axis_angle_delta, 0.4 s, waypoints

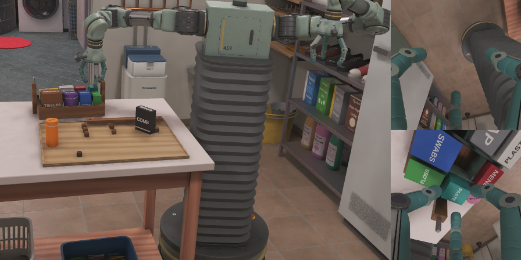R 136 -592 1006, -9 -4 -100, -95 -30 10, 48, tips 0 -32 147, 28 16 147, -28 16 147. L 368 286 1214, 0 0 -100, 34 -94 0, 92, tips 0 53 146, 47 -27 147, -46 -27 147. Base. Camera 2235 -373 1648, -92 10 -37, 7 99 8

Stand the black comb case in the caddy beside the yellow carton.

right position: 11.9 9.5 1.3; rotation: -0.02 -0.11 -0.99 27.2; gripper: 10.1; thumb: 0.0 -2.7 -0.1; index: 2.2 1.2 0.0; middle: -2.3 1.3 0.0
left position: 0.0 0.0 0.0; gripper: 9.2; thumb: 0.0 -0.1 0.0; index: 0.0 0.0 0.0; middle: 0.0 0.0 0.0
base: 0.0 0.0 0.0
